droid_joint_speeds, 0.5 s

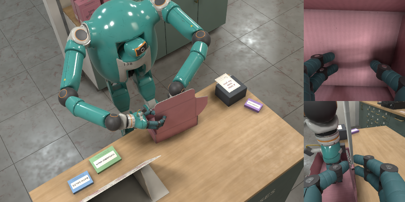R joints 68 48 -42 71 127 -62 24, 585 -66 176, 10 92 -38, 100 -9 3, 5, tips 0 -17 143, 12 5 145, -12 5 146. L joints 93 32 -83 72 92 -79 -33, 526 40 19, 1 -1 -100, 3 100 -1, 59, tips 0 37 145, 12 -42 146, -12 -37 146. Torso joints 482. Base. Camera 1451 -442 1459, -59 23 -77, 45 89 -8

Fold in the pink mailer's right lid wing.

[-0.09, 0.16, 0.03, 0.03, 0.12, -0.09, -0.10, 0.63, 0.000, -0.050, 0.004, 0.000, 0.053, 0.000, 0.000, 0.058, 0.001, 0.05, 0.03, 0.02, 0.05, 0.04, -0.05, 0.02, 0.33, 0.000, 0.016, -0.001, 0.000, -0.010, -0.001, 0.000, -0.016, -0.002, 0.003, 0.000, 0.000, 0.000]
